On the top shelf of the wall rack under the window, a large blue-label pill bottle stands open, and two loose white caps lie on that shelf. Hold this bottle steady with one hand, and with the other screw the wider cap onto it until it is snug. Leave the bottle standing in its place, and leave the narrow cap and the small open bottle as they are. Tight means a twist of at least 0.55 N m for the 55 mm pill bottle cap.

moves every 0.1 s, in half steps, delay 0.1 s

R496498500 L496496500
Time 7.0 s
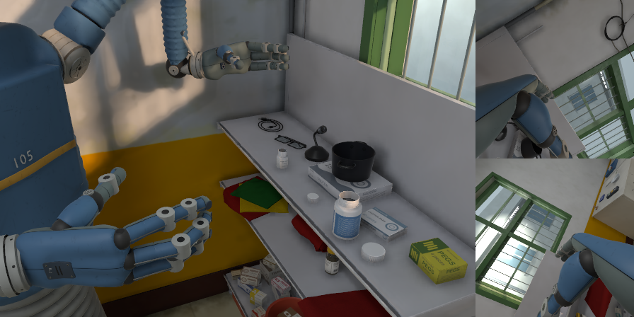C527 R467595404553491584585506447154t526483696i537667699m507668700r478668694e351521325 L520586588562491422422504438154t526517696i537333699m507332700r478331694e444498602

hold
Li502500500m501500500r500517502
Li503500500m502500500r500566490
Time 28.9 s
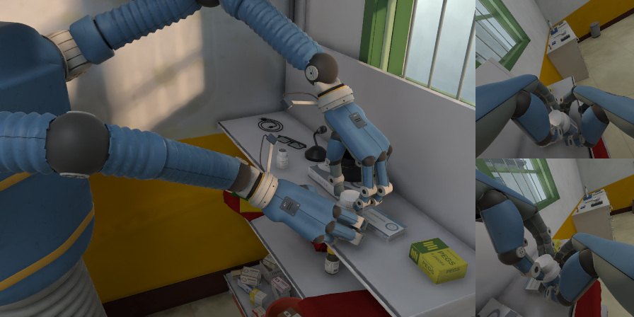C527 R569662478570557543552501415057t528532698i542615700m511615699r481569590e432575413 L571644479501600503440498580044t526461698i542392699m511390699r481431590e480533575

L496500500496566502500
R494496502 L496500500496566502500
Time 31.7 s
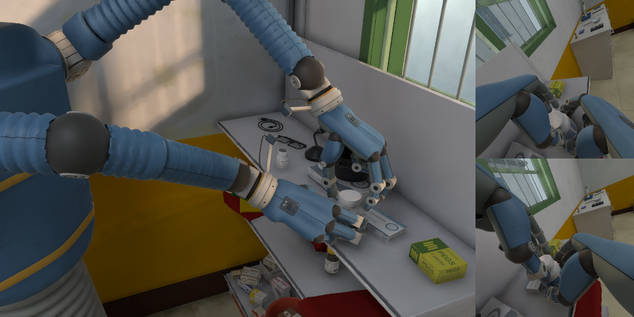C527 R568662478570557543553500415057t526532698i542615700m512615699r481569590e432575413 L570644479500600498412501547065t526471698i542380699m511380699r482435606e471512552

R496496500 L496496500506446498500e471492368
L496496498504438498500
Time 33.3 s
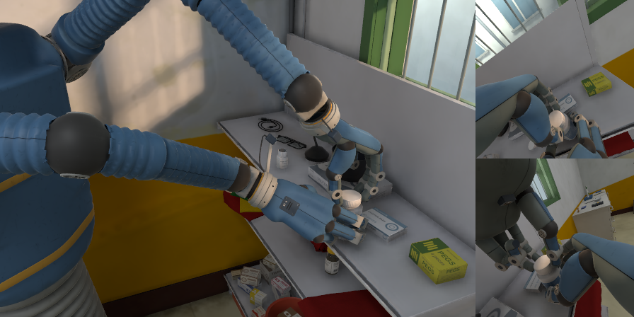C527 R568662478570557543552500415057t526532698i542615700m511615699r481569590e432575413 L571644480500600500410500455049t526465698i542392700m511389699r482435606e457511504

L498500500500568500500t503468492i498513496m500514495r500500495
L498500502500586500500t502470492r500500495
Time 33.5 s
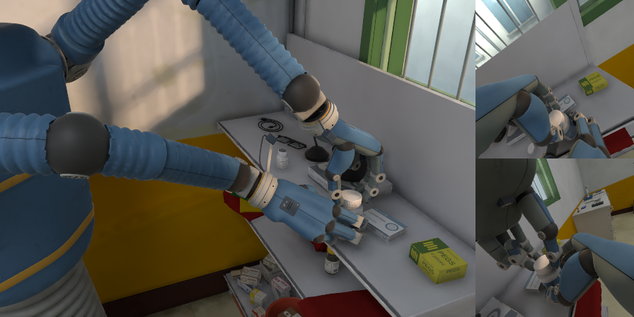C527 R569662478570557543552500415057t526532698i542615700m511615699r481569590e432575414 L571644479500600501406501465045t527462698i542392700m511390699r482435603e457509506

L496500500498586500500t502470492i498515496m499515495r500500495
L496498500498576500500i498514497r500499495e566520647
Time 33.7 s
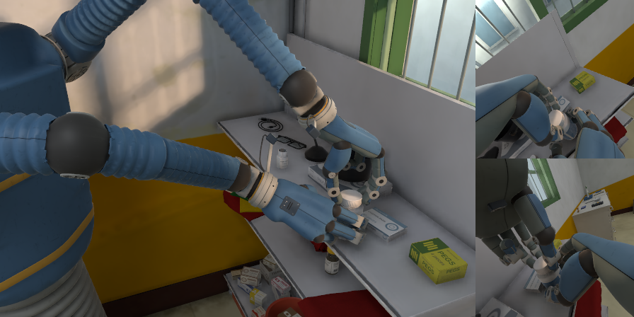C527 R569662478570557543552500415057t527532698i542615700m511615699r481569590e432575414 L571644479500600501400500491044t527461697i542392699m511390699r482435600e459506514

L498500498498566500500r500499496e569540655
L498500498498562500500m500514496r500499496e571558661
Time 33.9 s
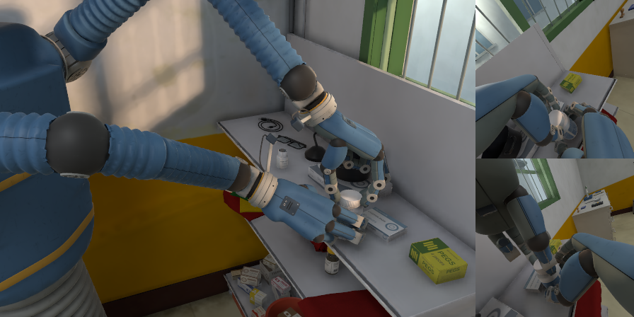C527 R569662478570557543552500415057t527532698i542615700m511615699r481569590e432575414 L571644479500600502401500516044t527461698i542392699m510391699r482435597e463505526

L498500498496560500500r500499496e570580665
L498500500496558502500e566598663
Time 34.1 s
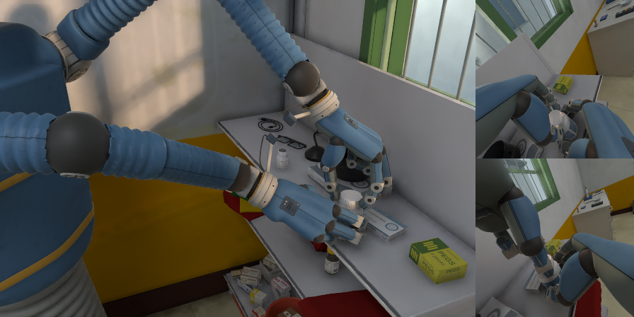C527 R569662478570557543552500415057t527532698i542615700m511615699r481569590e432575414 L571644479500600502406499535044t527461698i541393699m510391699r482434594e468508539

L498500500496556502500t502469492r500498497
L496500500496558502500
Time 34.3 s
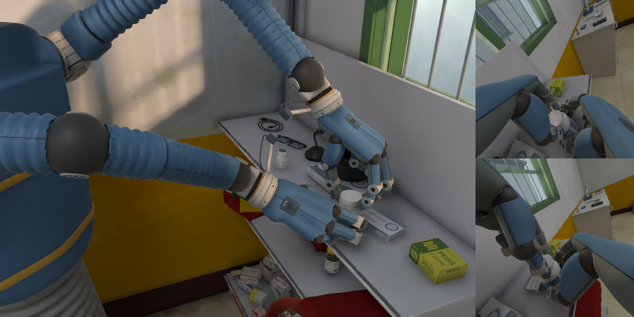C527 R569662478570557543552500415057t527532698i542615700m511615699r481569590e432575413 L571644479500600502415499552044t527462698i541393699m510391699r482433592e472513552

R494496500 L496500500496560500500
L498500502494562500500
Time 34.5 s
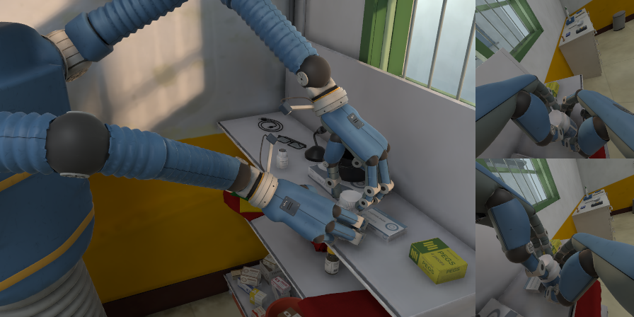C527 R569662478570557543552500414057t528532698i542615700m511614699r481569590e432575413 L571644479500600503426498567044t528462698i541393699m510392699r482432590e477522565

L498498502494562502500t498469492m500512496r500499500
L496498502494560502500
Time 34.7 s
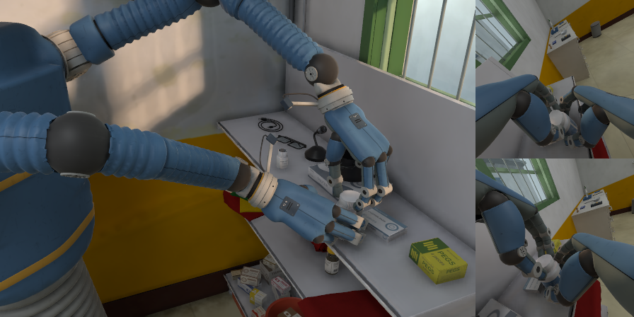C527 R569662478570557542551500414057t528532698i542615700m511614699r481569590e432575413 L571644479501600503440498580044t532462698i541392699m510393699r482432590e480533574

L494498502494548502500t493469492
Rt498534492m499486496
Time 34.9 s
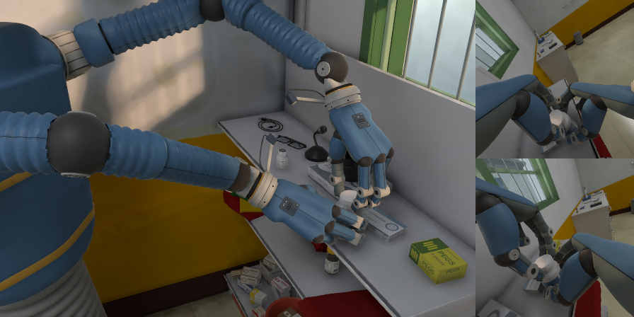C527 R569662478571557542551500414057t529531698i542615700m511613699r481569590e432575413 L571644479501600502455498589043t534462698i541392700m510393699r482431590e483543578

Lt489470492i499516496
hold
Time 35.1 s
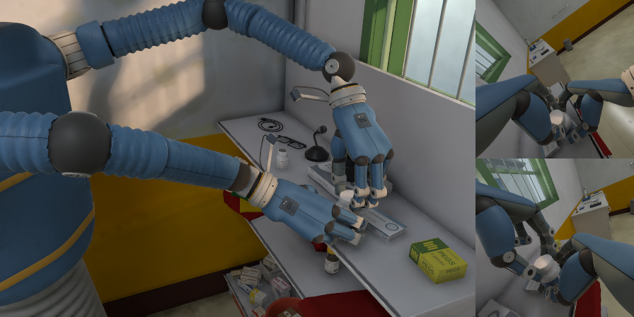C527 R569662478571557541551500414057t529531698i542614700m511612699r481569590e432575414 L571644480500600501464500593043t535461698i541391700m510393699r482431590e483548579

L494498498
R496496500 Lt488470492
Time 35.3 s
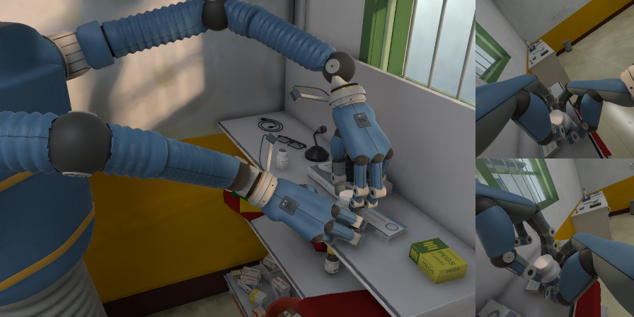C527 R569662478571557541550500414057t529531698i542614700m510612699r481569590e432575414 L571644480500600500464500593043t534461698i541391700m510393699r482431590e483548579

Rt496534492 L496498498500518498500
L496498498500534498500t487470491
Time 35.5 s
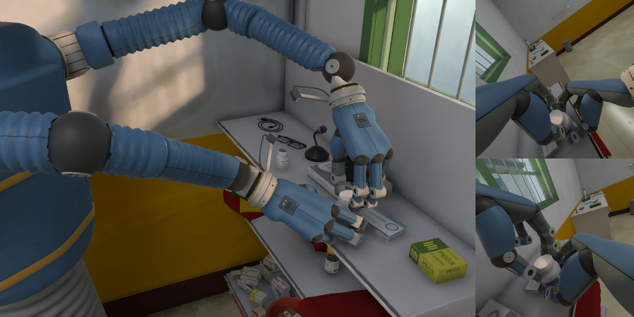C527 R568662478571557541550500414057t529531698i542614700m510612698r481569590e432575414 L571644479500600500464500593043t534461698i541391700m510393699r482431590e483548579

L494498498500538500500
Lt485470491i499515496
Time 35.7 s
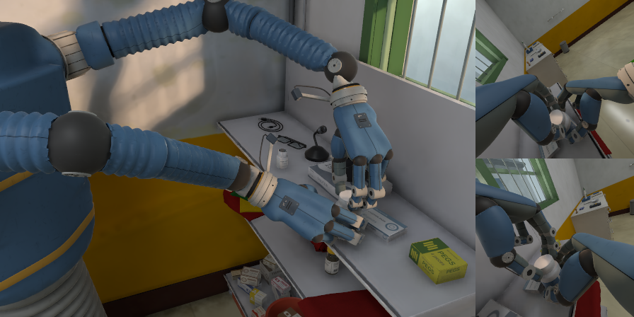C527 R569662478571558541550500414057t530531698i542614700m510612698r481569590e432575414 L571644479501600501471500596043t534461698i541391700m510393699r482431590e484550578

R494494500
Rt494534492m501488497
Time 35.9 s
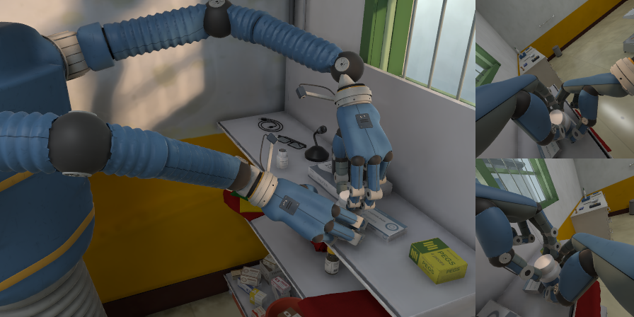C527 R569662478571558541550500413056t530531698i542613700m510612698r481569590e432575415 L571644479500600500479500598043t534461698i541391700m510393699r482431590e485553576

L496498500t484470491m501511496
Lt489472492m501510496
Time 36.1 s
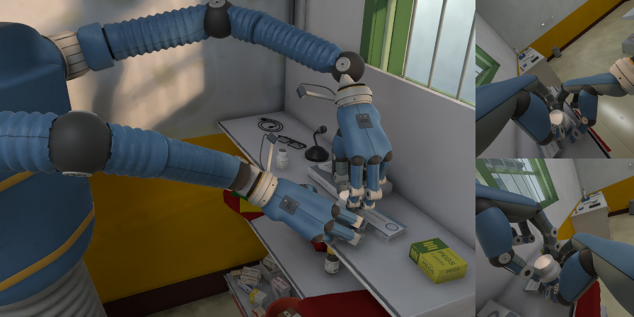C527 R569662478571558541550500413056t530531698i542613700m510612698r481569590e432575415 L571644479500600500479500598043t533461698i541391700m510393699r482431590e485553576

Lt492487497i500507498m501505498
Lt501500500i500499500m499500500
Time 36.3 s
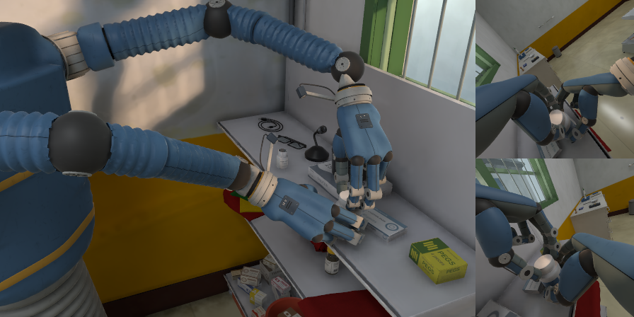C527 R569662478571558541550500413056t529531698i542613700m511612698r481569590e432575415 L571644479500600500479500598043t533461698i541391700m510393699r482431590e485553576

Lt500502500i500498500m500499500
Lt498502500i500497500m500497500
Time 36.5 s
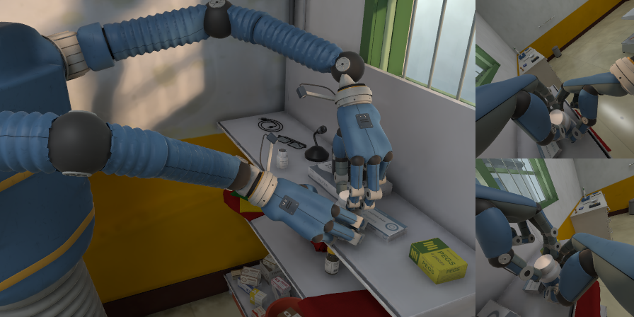C527 R569662478571558541550500413056t529531698i542613700m511613698r481569590e432575414 L571644479500600500479500598044t534461698i542391700m510393699r482431590e485553576

Lt497502500i500496500m500495500
Lt495507500i500491500m500490501r500502505
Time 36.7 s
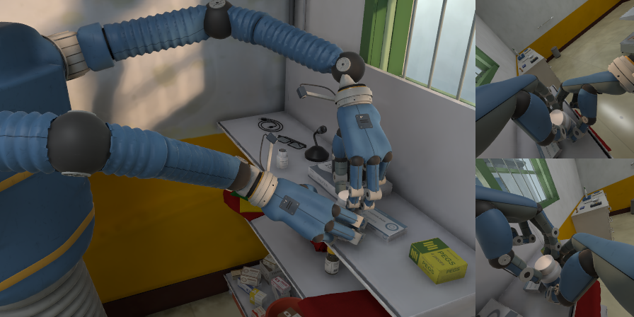C527 R569662478570558542551500414056t525532698i542614700m511614699r481569590e432575414 L571645479500600500481500598049t536465698i542389700m510392699r482431590e485553576

Lt492514500i500487500m501485501r500502508
L496496498500502500500t491514499r500502508
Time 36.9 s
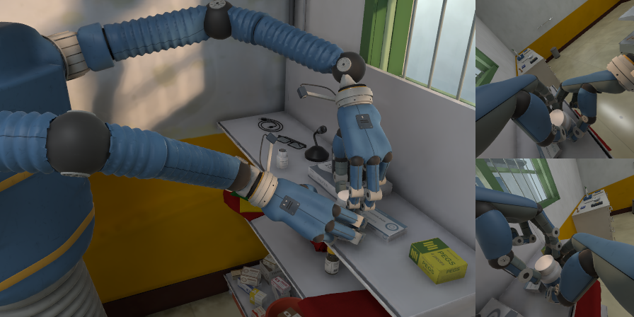C527 R568662478570558543552500415056t525532698i542613700m511614699r481569590e432574413 L571645479500600500482500598056t534467698i542385700m509387699r482431591e485553576

Lt495506500m501493500r500501509
Lt499499500i500496500r500502508
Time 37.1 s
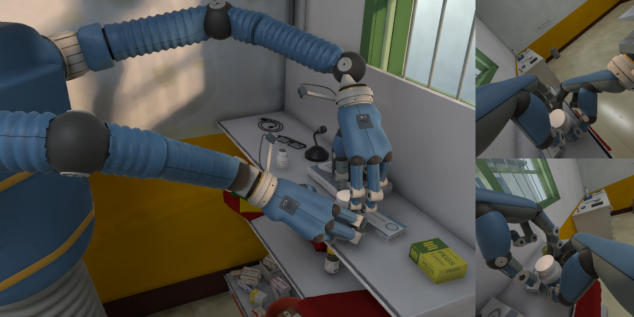C527 R568661478570557543552500415056t524532698i542613700m511615699r481569590e432574413 L571645479500600500482500598074t528477698i541378700m510377700r482433598e486554576

Li500495500r500502506
Rt500532493i498485497m500485496 Lr500501503
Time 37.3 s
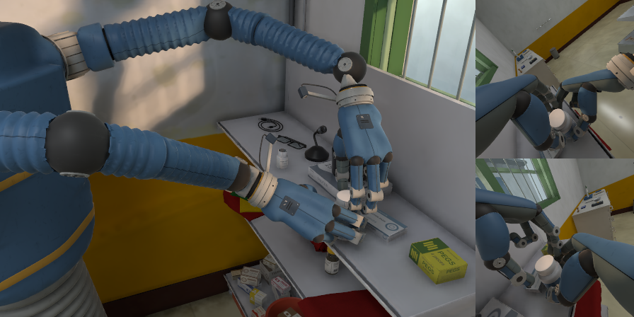C527 R568662478570557543552501415056t524532698i542613700m511615699r481569590e432574413 L571645479500600500483500598076t526478698i541377700m511375700r482434603e486554576

Rt500515498i499493499m500493499 Lt500499500i501494500
Rt500499500i500501500m499500500 L496494498
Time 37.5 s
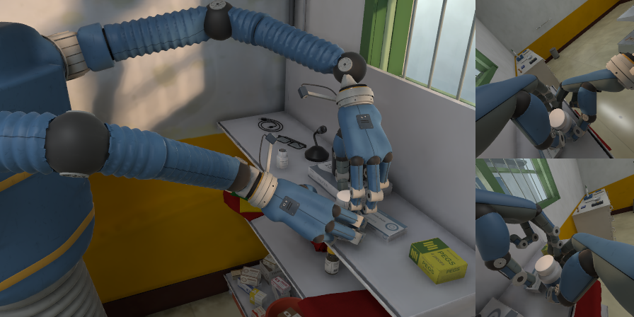C527 R568662478570557543552501415056t524532698i542613700m511615699r481569590e432574412 L571645479500600500483500599075t527476698i541376699m511375700r482435606e486554575

Rt500498500i500501500m500501500
Rt500498500i500502500m500503500 Li501495501
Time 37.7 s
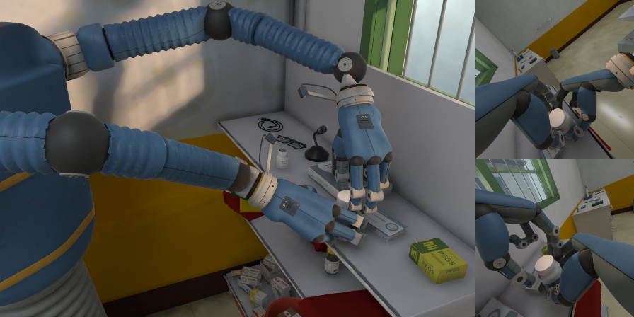C527 R568662478570557543552501415060t525529698i543615700m511616700r481569590e432574412 L571645479500600500483500599076t527476698i542375699m511375700r482435606e486554575

Rt499498500i500503500m500503500 L494494498
R496498502t500494500i500509500m500508500r500498505
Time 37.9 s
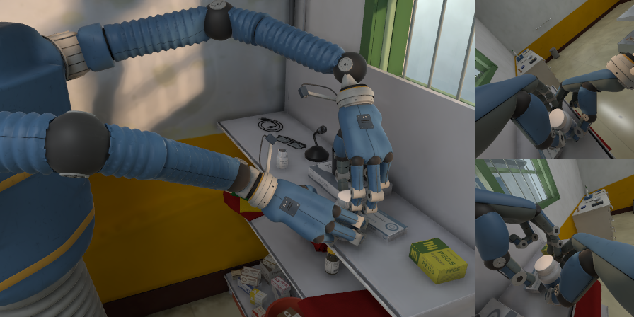C527 R568662478570557543552501415064t525528698i543617700m511618700r481569590e432574412 L571645479500600500483500598076t527476698i542374700m511375700r482435606e486554575

Rt501486499i499518499m500516500r500498508 Li500496500
Ri499521499m500515500r500498508
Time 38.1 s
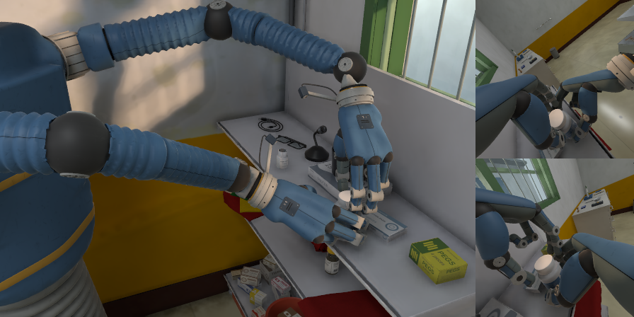C527 R568662478570557543552500415072t524525698i543623700m511622700r481567593e432574412 L571644479500600500483500598077t527476698i542373700m511375700r482435606e486554575

Rt502492500i498517499r500499509 Li500498500
Rt501498500i499504500r500498508 Li500502500
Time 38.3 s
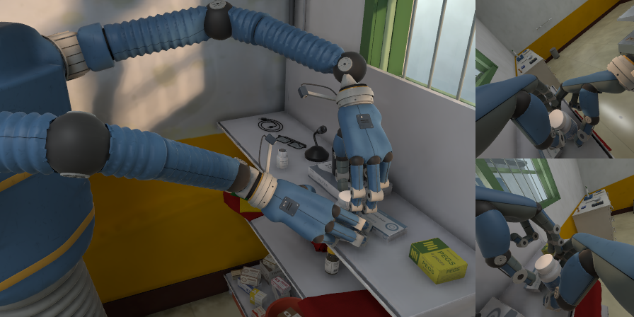C527 R568662478570557543552500415095t525515697i542638699m511634700r481566599e432575413 L571644479500600500483500598078t527476698i542370700m511375700r482435606e486554576

Ri500496500 Li500504500
Ri501494500r500499503
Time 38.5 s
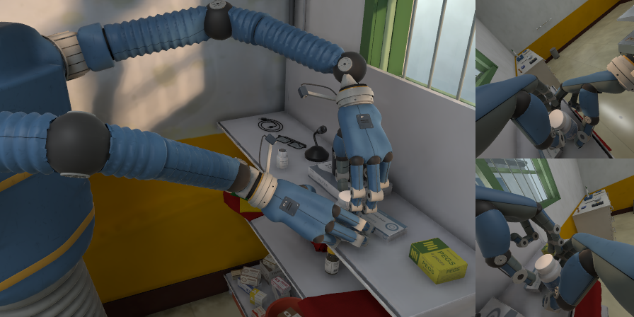C527 R568662478570557543552500415098t526514698i541640699m511635700r481565604e432575413 L571644479500600500483500598077t527476698i542371700m511375700r482435606e486554576

Ri501496500 L496488500
L496476500
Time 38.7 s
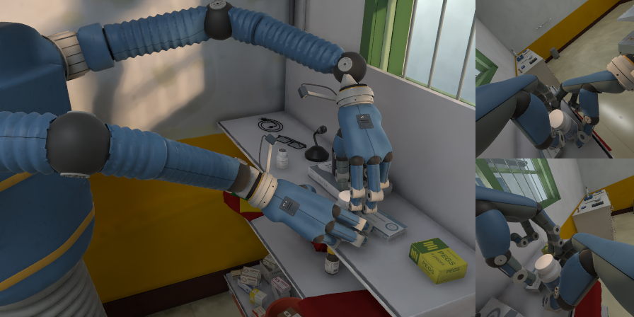C527 R568662478570557543552500415095t526514698i542636699m511635700r481564606e432575413 L571644479500600500483500598076t527476698i542374700m511375700r482435606e486554576

L496456500
L494438500e501496484
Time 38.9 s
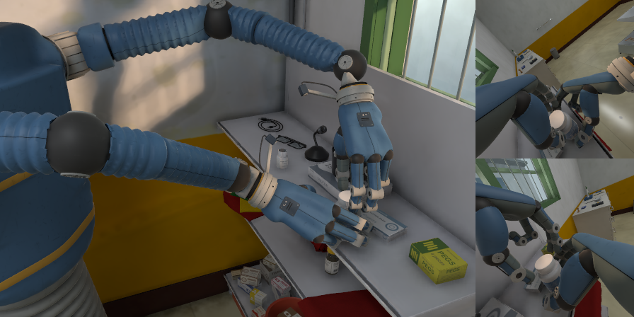C527 R568662478570557543552500415095t526514698i542635699m511635700r481564606e432574413 L571642479500600500483500598076t527476698i542374700m511375700r482435606e485553576

R490492495 L488418505498496496500
R485486491 L477404514495492490500
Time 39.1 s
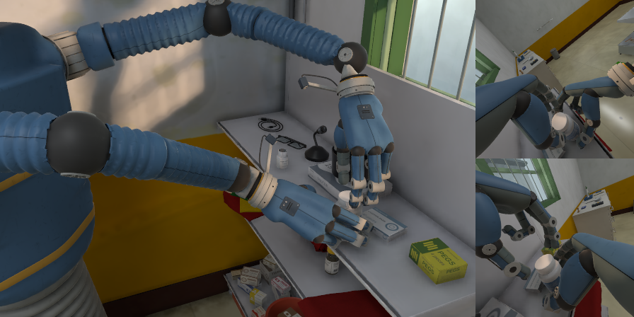C527 R568662478570557543552500415095t526514698i542635699m511635700r481564606e432574413 L571637479500600500482500598076t527476698i542374700m511375700r482435606e485551576

R477478486 L466412528491486483500
R471474486 L453432537486482477500
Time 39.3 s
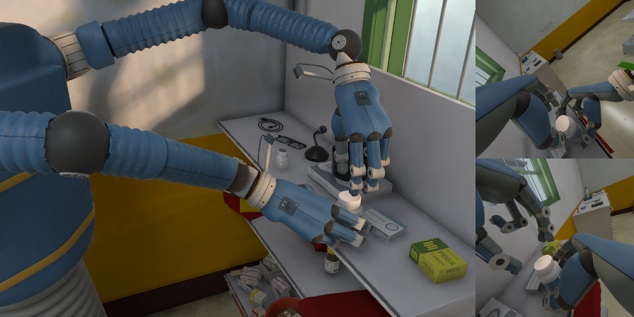C527 R568661478570557543552500415095t526514698i542635699m511635700r481564606e432574412 L570631480503600499480502598076t527476698i542374700m511375700r482435606e483547581

R463470479 L447456542484480475500
R454464473 L443468544482478473500e440482612
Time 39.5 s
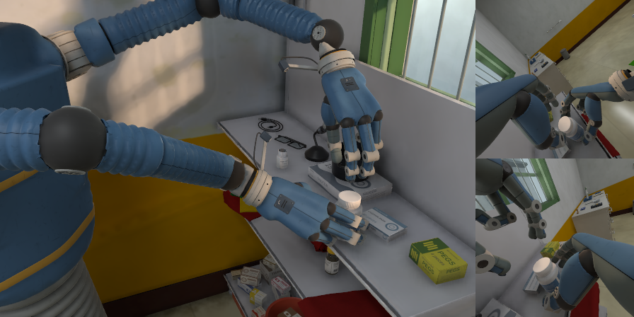C527 R565659476570557543552500415095t526514698i542635699m511635700r481564606e432571409 L566623484513599494473509596076t527476698i542374700m511375700r482435606e477541592

R446456464 L445472540484478475500m500499500e443492598
R445452462 L450476532485482479500e450496577
